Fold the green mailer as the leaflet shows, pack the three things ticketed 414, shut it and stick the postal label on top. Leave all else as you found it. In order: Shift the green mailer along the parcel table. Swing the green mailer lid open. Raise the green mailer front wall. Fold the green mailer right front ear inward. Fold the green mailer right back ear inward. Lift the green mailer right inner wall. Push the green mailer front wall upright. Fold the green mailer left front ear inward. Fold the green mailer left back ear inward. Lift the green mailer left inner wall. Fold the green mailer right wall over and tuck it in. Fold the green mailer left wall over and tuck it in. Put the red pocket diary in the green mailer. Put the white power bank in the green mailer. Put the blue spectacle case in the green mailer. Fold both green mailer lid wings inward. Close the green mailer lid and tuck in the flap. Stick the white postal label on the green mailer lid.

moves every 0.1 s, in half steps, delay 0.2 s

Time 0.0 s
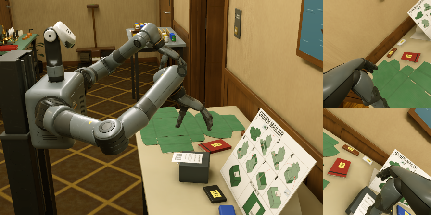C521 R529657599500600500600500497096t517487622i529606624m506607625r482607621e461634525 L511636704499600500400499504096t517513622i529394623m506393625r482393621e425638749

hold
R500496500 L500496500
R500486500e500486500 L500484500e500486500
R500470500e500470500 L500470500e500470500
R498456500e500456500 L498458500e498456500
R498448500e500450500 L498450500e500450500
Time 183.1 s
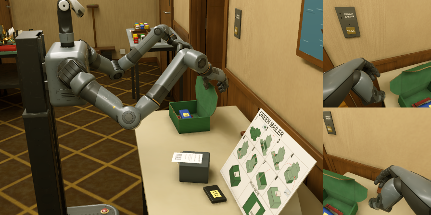C521 R558639664494584553598496518039t517519624i526575624m506575625r485575621e467655614 L536639777514584448402505482039t517481623i526426624m506425624r485424621e433654792

R519554563496500520500t500504500i500498500m500497500r500497500 L541552448496500520500t500498500i500502500m500502500r500503500
R506550553496500511500t500506500i499492500m500495500r500495500 L527550452496500511500t500492500i499508500m500508500r501508500
R495546539i499490500m500495500r500495500 L513546462t500498500i500501500m500500501r500505500
R490544528t500505500i500496500m500495500r500495500 L502544469t501487498i500506499m500503500r500505500
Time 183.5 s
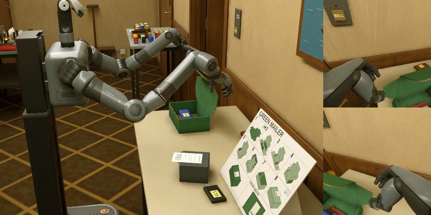C521 R563648675482583552598510518038t517520624i526575624m506574625r485574621e472650622 L546648767503584445403490479039t517481623i526426624m506425624r485425621e442651786

R489538526t500504500i500497500m500495500r500495500 L499538472t500498500i500503500m500504500r500503500
R492524516t500503499m500499500r500496500 L499526483t500498501r500504500
R498510506t500509498i500494499m500498499 Lt499500501i500502501m500505500
Rt500502500i500499500m500499500 Lt501490498i500505499m500503499
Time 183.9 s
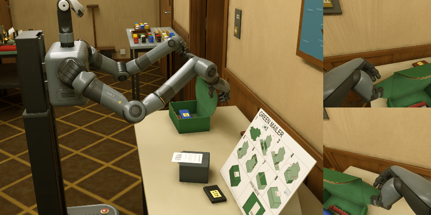C521 R562657682481584552598511518024t517527624i525567625m506568625r486568621e471654625 L548657760502583445403489479023t517471623i525432624m506430625r486432621e441655782

Rt500506499i500498499m500497499 Lt500499500i500502500m500502500
Rt500497501i500502501m500499501
hold
L497498501
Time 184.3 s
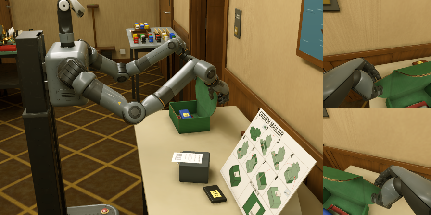C521 R562659683481583552598511518016t517532623i525563624m506566624r486566621e470655625 L548659759502583445403489479015t517467623i525436624m506435624r486435621e441656782

R500498500 L496496501
hold
hold
hold
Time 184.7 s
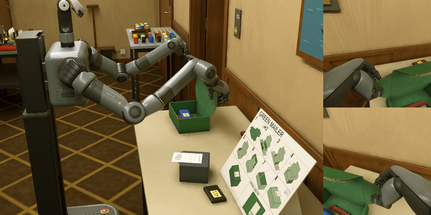C521 R562659683481583552598511518019t517529624i525565625m506565625r486566621e470655625 L547658759502583445403489479020t517471624i525435625m506435625r486435621e441656782

Rt500505500i499494500m500494500r500495500 Lt500496500i500504500m500504500r500505500
Lt500495500i500505500m500505500
Rt500505500i499493499m500493499r500495500 Lt500495500i500505500m500505500r500505500
Rt500505500i499493499m500493499r500495500 Lt500495500i500505500m500505500r500505500
Rt500504500i499494500m500494500r500495500 Lt500496500i500505500m500505500r500505500
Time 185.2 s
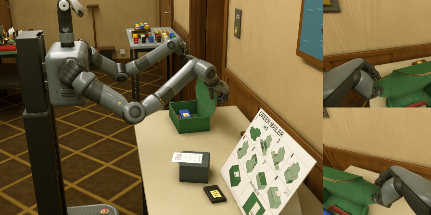C521 R562659683481583552598511518012t517533624i525561625m506561625r486562621e470655625 L547658759502583445403489479014t517468624i525438625m506438625r486438621e441656782

Rt500505500i500495500m500495500r500494500 Lt500495500i499505500m500505500r500505500
Rt500505500i500496500m500496500r500494500 Lt500495500i499506500m500505500r500505500
Rt500505498i500496498m500498498r501492500 Lt500495500m500505500r500504500
Rt501512495i499493497m500496498 Lt501494498i500503498m500502499r500505500
